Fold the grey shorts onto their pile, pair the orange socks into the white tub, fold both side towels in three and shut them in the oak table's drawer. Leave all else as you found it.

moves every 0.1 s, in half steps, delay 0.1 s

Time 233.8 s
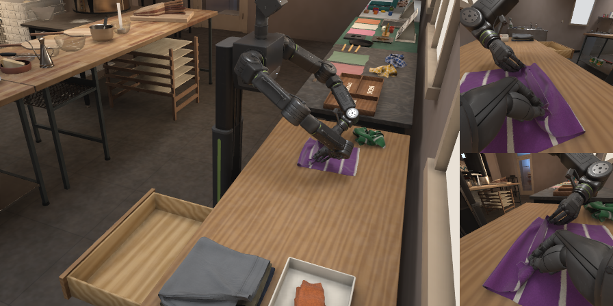C529 R607742671436573525537500593000t512540603i518545606m504536605r490538602l477540591e569667637 L624742715437573525536500593000t513466605i518456606m506455607r489462602l477460592e634672781

R511498498501500497500 L512498496
R512500496 L514498495
R514500495 L512498496499500498500
R511500495499500498500 L512498496
R508498497e515498514
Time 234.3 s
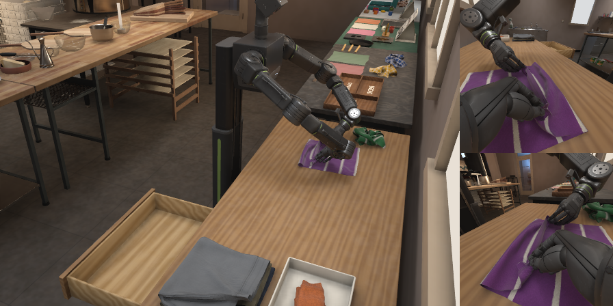C529 R610742670437574525537500593000t512540603i518545606m504536605r490538602l477540591e571668639 L627742714437574524536500593000t513466605i518456606m506455607r489462602l477460592e634672779

hold
hold
hold
hold
R493498497t504524487i498482492m501496497r499503500l499502501 L499498503t504470484i498518492m498510494r500497500l499497500
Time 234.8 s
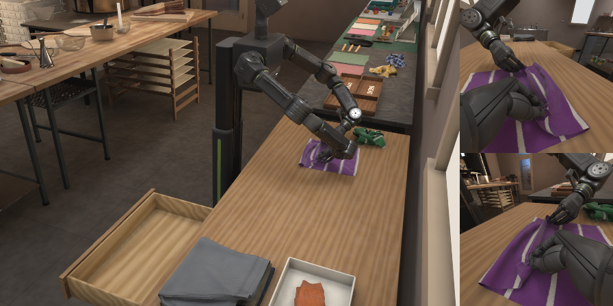C529 R611742670438574525537500593000t512540603i518545606m504536605r490538602l477540591e572667641 L628742714438574524536500593000t513466605i518456606m506455607r489462602l477460592e634672778

R491498494t502503497i499499499m499513503r499511501l497510502 L502498506500502500500t502489495i500502499m498498498r499489502l497490502
R492498488t501482501i500517500m499525501r498522501l499523502e504494502 L505498511t500514499i500482501m498486499r498475501l498476501
R495496486501500497500t501474502i499522499m500527501r500523500l501526499e509490503 L506496513499502498500t500522499i499478499m499482499r499474501l500476500
R499492484499498496500t500469502i499519498m499520500r500519499l502516499 L509492513497500495500t500527500i499480499m499484500r501484499
R500486483496498491500t500483500i500510499m500511499r502510499l501507499 L511486512496500491500t500515500i500489498m500488500r502493498l502492499
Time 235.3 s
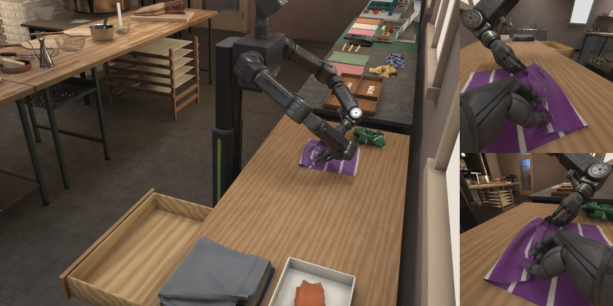C529 R610742667438575525537500593027t513522605i518562606m504561606r488560603l476564593e572666640 L629742715438575525537500593027t513480604i518439606m504441605r487437604l475437593e634672779

R504470481493500483500t500493499i500503499r501505499l501504499 L516468509493500483500i500496499m500494500r502496498l502495499
R508452480490502475500t500499500m500502500e467454445 L519452506491498477500r501497499e522454543
R504446485488510472500i500499500r500501500 L512448506491490472500t500499500
R494450492486518473500 L501452509492482471500t500499500
R487456499486526476500e427460436 L492458510493474473500
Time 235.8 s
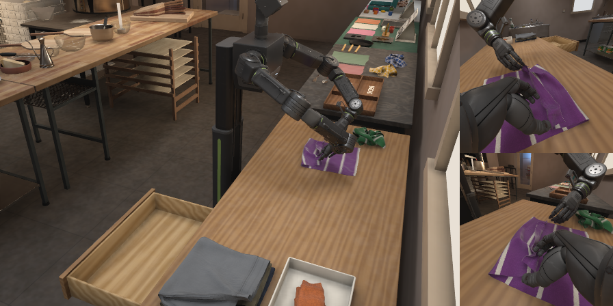C529 R612735663451584521539500592045t513510605i518568605m504568605r489568602l477570591e567658631 L633735716449584519534500594044t513489604i517432605m503433605r490432602l477430592e637665787

R484460501487528477500 L488460511495472475500
R485460503487530477500 L488462511495470475500
R487462502487528477500 L488462511495472475500
R487462502486528476500 L490462510493472473500
R485464503487528477500 L488464511496472473500
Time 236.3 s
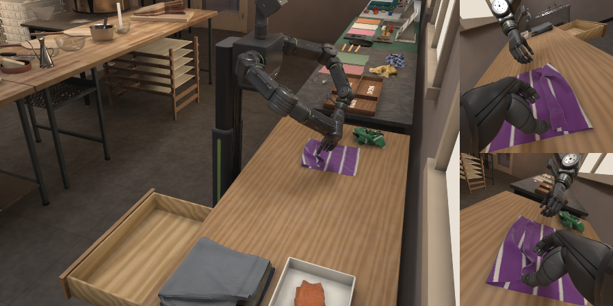C529 R610727663470594519558502582045t513511605i518567605m504568605r489568602l477570591e552648619 L632727718465594506513498599044t513489604i517432605m503433605r490432602l477430592e639654802

R480472506486532480500 L482472510499468477500
R478482510485536486500 L477482509502464482500e505444511
R477490513486540490500e476456490 L471488508503462483500
R477492516486540490500e488454494 L471492508504462485500
R475492517487540492500e484470494 L473492507503460483500
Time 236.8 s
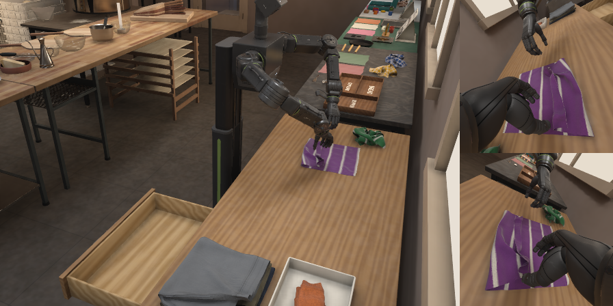C529 R606722664487598513577502564044t513511605i518567605m504568605r489568602l477570591e542638614 L628722720481598500488498599044t513489604i517432605m503433605r490432602l477430592e639643808

R475492520489538491500e470502492 L476494507503460483500e488536521
R475492520487538492500e453538491 L478492508504458481500e485548513
R479492515486540490500e449554494 L477492506505458482500e489544502
R479494512485542489500e459554497 L476494504505458482500e493546493
R482492510485540489500e471546500 L477494506503462483500
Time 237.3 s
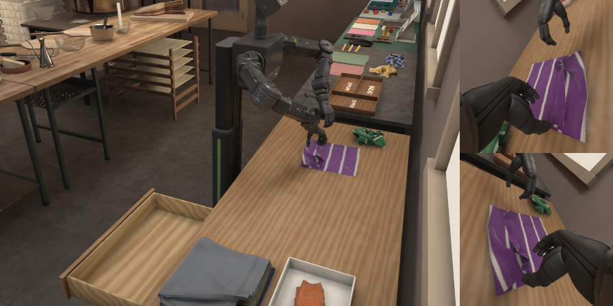C529 R601721668495600506592502539044t513511605i518567605m504568605r489568602l477570591e534640612 L623721722494600499458498591044t513489604i517432605m503433605r490432602l477430592e636652813

R488492508490528492500 L483494504502474489500
hold
R499498503499504498500 L497498502501496497500
L498500501
hold
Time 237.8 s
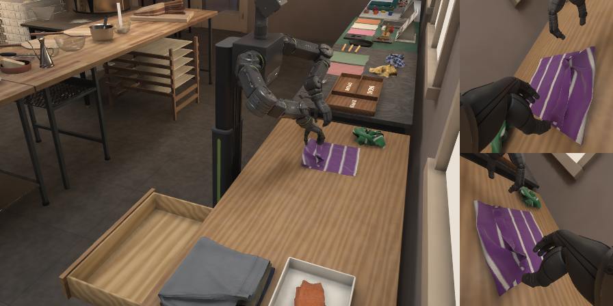C529 R600720669500600500597500524044t513511605i518567605m504568605r489568602l477570591e530646612 L621720722500600500445500583044t513489604i517432605m503433605r490432602l477430592e635657810

hold
hold
hold
L499500503
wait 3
R530510487500512500500t500503500i500497500m500497500r500497500l500496500 L529512490500490500500t500497500i500503500m500503500r500503500l500502500
R561522472500522500500t500505500i500495500m500495500r500495500l500494500 L562524477500478500500t500495500i500505500m500505500r500505500l500505500
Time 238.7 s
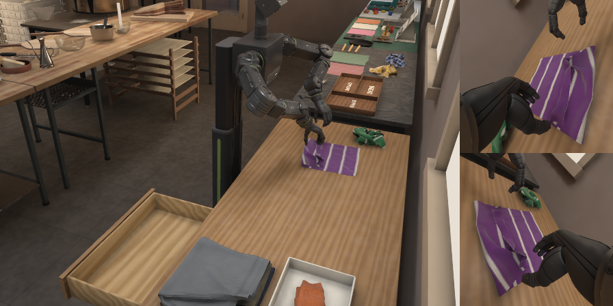C529 R600720669500600500597500524044t513511605i518567605m504568605r489568602l477570591e530646612 L621720722500600500445500583044t513489604i517432605m503433605r490432602l477430592e635657810

R587532460499530498500t500505500i500495500m500495500r500495500l500494500 L587532467500470500500t500495500m500505500
R593534458499532498500t500505500i500496500m500496500r500496500 L594532464500468500500t500499500i500502500m500501500r500504500l500505500
R593532458499534498500t500507499i500496500e565522521 L594532464500466500500t500492499i500504500m500502499e510512454
R591530459499534498500t500502500i500499500e567520524 L592532464499466498500t500499500i500502500m500502500l500501500e509512450
R590530458499534498500e568520528 L592532464499466498500t500494500i500503500e509514446
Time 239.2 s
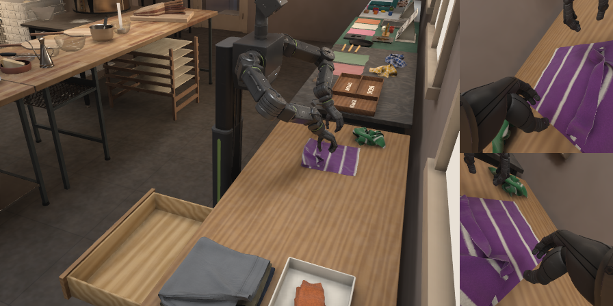C529 R617727661500600500600500504031t513518605i518561605m504561605r489562602l477563591e541651615 L638727716500600501430499571034t513484604i517437605m503437605r490438602l477437592e637660803

R591532456499534498500 L592532464499466498500t501486497i500507499m500505499e505518443
R591532456499534498500 L592532464499466498500t500501500i500500501m499500500e502520440
R587530460499532498500 L587530467499468498500i500498500m500499500e501520438
R560520474499522498500 L562520477499478498500
R530508487 L531508488
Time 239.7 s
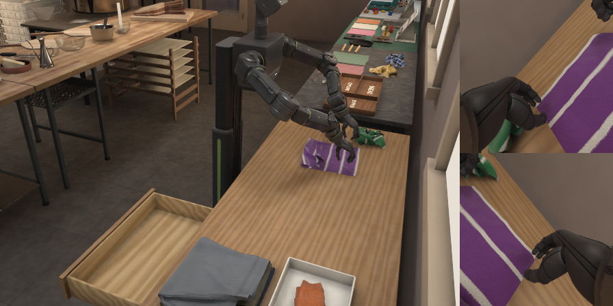C529 R636734652500600500598500479031t513518605i518561605m504561605r489562602l477563591e555655622 L658734708499600500414499551026t513478604i517440605m503440605r490438602l477436592e638663791

hold
hold
hold
R508514497500504500500 L508512502499498498500
R516528491499506498500 L518528502499494498500
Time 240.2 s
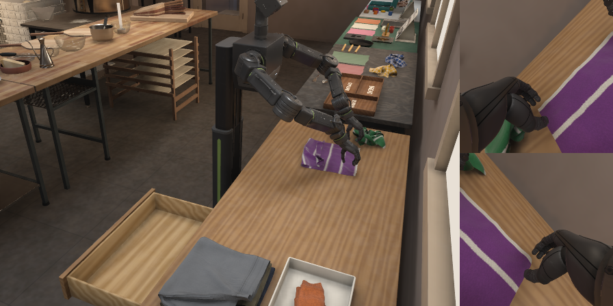C529 R640735650500600500597500474031t513518605i518561605m504561605r489562602l477563591e558656624 L662735706500600500412500547030t513482604i517439605m503439605r490438602l477436592e638664788

R519540489499508498500 L526538502499492498500
R519538489498508497500 L524536503498492497500
R511526495499506498500 L517524503
R505512497
hold
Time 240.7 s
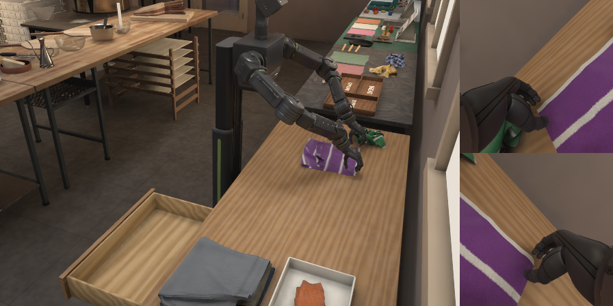C529 R644742648501600499595499469031t513518605i518561605m504561605r489562602l477563591e561661628 L667742706501600499410502543030t513482604i517439605m503439605r490438602l477436592e636668786

hold
hold
hold
R497510502 L500510500500498500500
R497518502 L498518501
R497518502 L498518501
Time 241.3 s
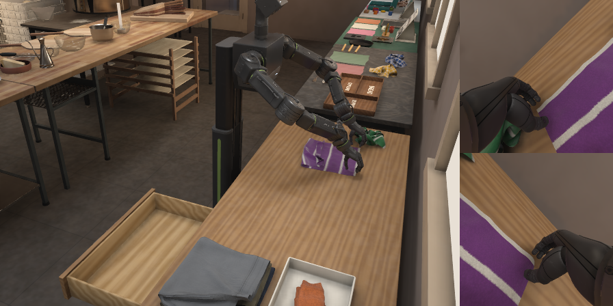C529 R644743647501600499595498469031t513518605i518561605m504561605r489562602l477563591e561662628 L667743706502600499409502542030t513482604i517439605m503439605r490438602l477436592e636668786

hold
hold
hold
L498500501
R497506499 L498508501503500501500
R499512498502500499500 L498514501
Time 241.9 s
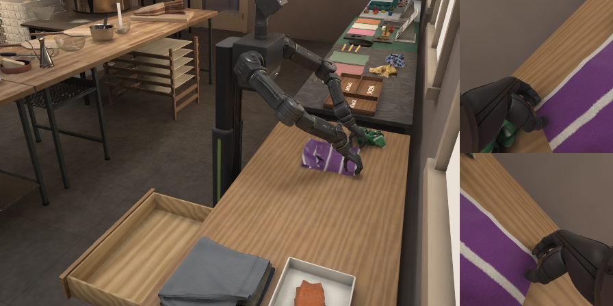C529 R644745648501600499595498469031t513518605i518561605m504561605r489562602l477563591e561664629 L667746706502600499409502542030t513482604i517439605m503439605r490438602l477436592e635670785

R498514501 L497514502
R498510501 L497510502
R498506501 L498506501
R498506501 L498506501
Rt500499500
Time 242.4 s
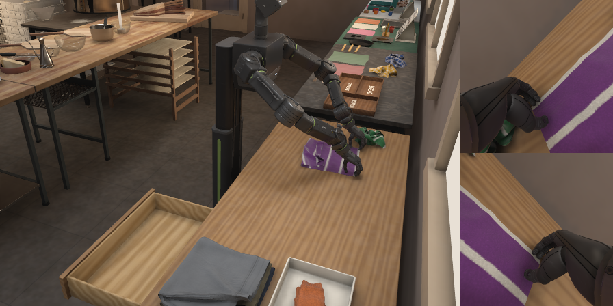C529 R644747647502600500595498469030t513518605i518561605m504561605r489562602l477563591e561665630 L667748706501600500409501542030t513481604i517439605m503439605r490438602l477436592e635671784

R498504501 Lt500502500
L500504500t500502501
Lt500502501
L498504501t500502501
Rt501498500
hold
Rt500502500i500497500m500497500r500497500l500497500 Lt500499500i500501500m500502500r500502500l500502500
Rt500504500i500495500m500495500r500495500l500494500 Lt500496500i500504500m500504500r500505500l500505500
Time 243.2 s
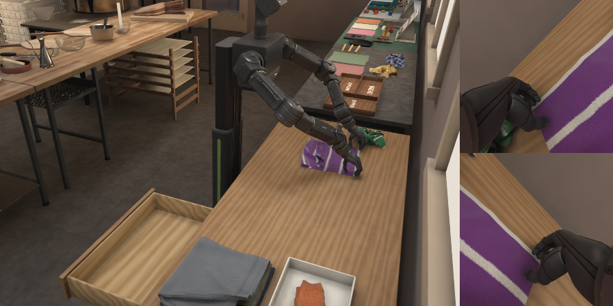C529 R644748648502600500595498469030t512518604i518561605m504561605r489562602l477563591e561665630 L667748706501600500409501542030t512482604i517439605m503439605r490438602l477436592e635671784

Ri500495500m500495500r500495500 L498504501m500504500
Rt500504500i500495500m500495500r500495500l500495500 Lt500496500i500503500m500505500r500504500l500505500
Rt500504500i500495500m500495500r500495500l500495500 Lt500495500i500503500m500504500r500504500l500505500
Rt500504500i500495500m500495500r500495500l500495500 Li500503500m500505500r500504500l500505500
Rt500505500i500494500m500495500r500495500l500495500 L501502502t500495500i500503500m500505500r500504500l500505500
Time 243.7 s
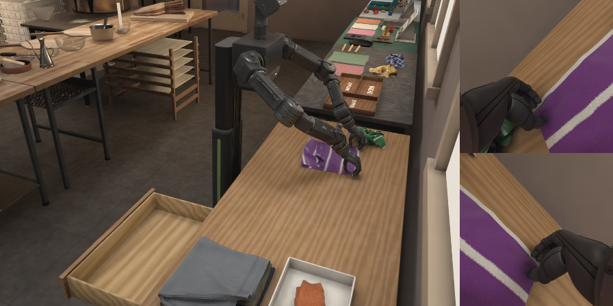C529 R644748648502600500595498469021t512521604i518554605m504554605r489554602l477556592e561665630 L667747706501600500409501542022t512479605i517444605m503445605r490444602l477443592e635671784

Rt501505500i500494500m500495500r500495500l500495500 Lt501495500i500503500m500505500r500504500l500505500
R500504500t501505500i500494500m500495500r500494500l500496500 L501504502t501495500i500504500m500505500r500504500l500505500
Rt501505500i500494500m500495500r500494500l500495500 Lt500494500m500505500r500504500l500506500
Rt500506500i500494500m500495500r500494500l500495500 Lt500494500i500504500m500505500r500504500l500506500
Rt500506500i500493499m500495500r500494500l500495500 L498504501t500493499i500504500m500505500r500505500l500506500
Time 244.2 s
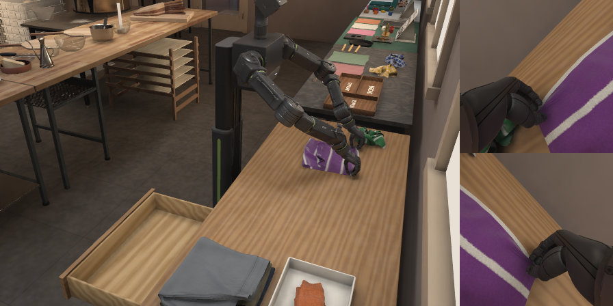C529 R644747648502600500595498469008t512526605i518546606m504546605r489546602l477548592e561665630 L667747706501600500409501542011t512475605i517449605m504453605r490451602l476451592e635671784

Rt500506500i500494498m500495500r500494500l500495500 Lt500493499i500504500m500505500r500505500l501506500
R500504500t500502500m500494500l500495500 L500502500t501494500i500504500m500505500r500505500l501505500
Rt502514495i499492497m500497498 L500502500t501495500i500504500m500505500r500505500
Rt503527489i498486494m500494496 L500504500t501494500i500504501r500505500
R497502499t505536481i497481490m501492494 Lt501497499i500505500r500504500
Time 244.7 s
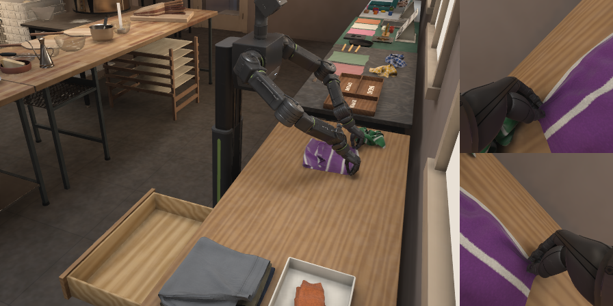C529 R644747648502600500595498469000t512528605i518541605m504540606r489539603l477541592e561665630 L667747706501600500409501542000t512469605i517454605m503459606r490458602l477460592e635671784

Rt505535482 Li500506499m500502499
R498504501 Lt501493498i500503499
L498504501t502481494i499508497m501505497
Lt504469487i499513494m501508496
Lt505462480i498517491m501511494
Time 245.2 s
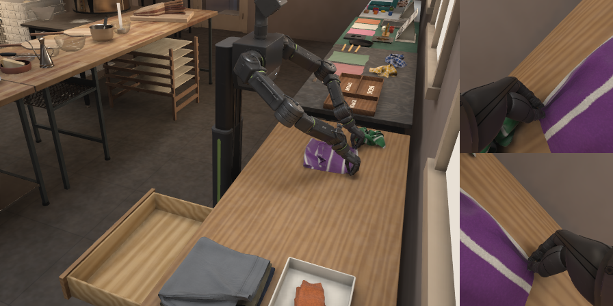C529 R644748648502600500595498469000t513531605i518541605m502539604r489538603l477540592e561665630 L667747706501600500409501542000t512469606i517458605m503460606r490462602l477460592e635671784

hold
hold
hold
hold
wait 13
R497484502 L495486503
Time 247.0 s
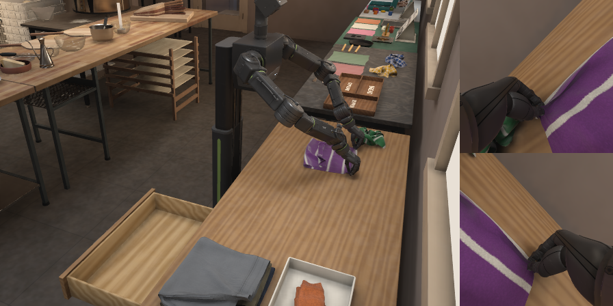C529 R644748648502600500595498469000t513531605i518541605m502539604r489538603l477540592e561665630 L667747706502600500409501542000t513465605i519456606m504460606r490462602l477460592e635671784

R492464503 L492466506
R491446504t504533482 L490448507
R487440506497500499500 L488440508499500498500
R486438507 L486438507
R487440506 L489438505e511470516
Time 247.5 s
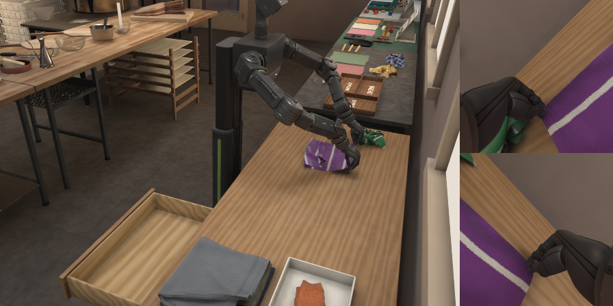C529 R643739648502600499595498469000t513531605i518541605m502539604r489538603l477540592e559661626 L666739707502600500409502542000t513464605i519455606m504460606r490462602l477460592e636668788

R489440505 L489440505498502501500e512468514
R492444506 L491446504
R493460505 L493462505
L495480503
hold
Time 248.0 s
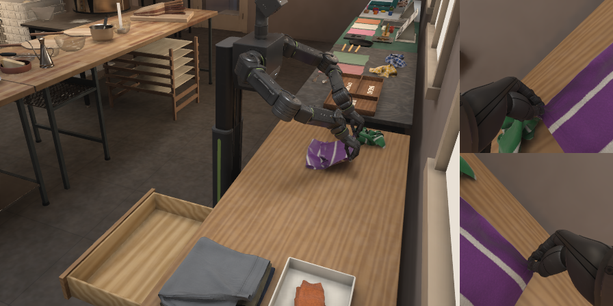C529 R641728649502600499595498469000t513532605i518541605m502539604r489538603l477540592e556655623 L664728708502600499410502543000t513464605i519455606m504460606r490462602l477460592e638662792

hold
hold
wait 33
R495472503498500497500e498482494 L498472501498500497500
R493446505498500494500e492474488 L497444502497502492500
R492424506499500491500e486464483 L497424502496502491500
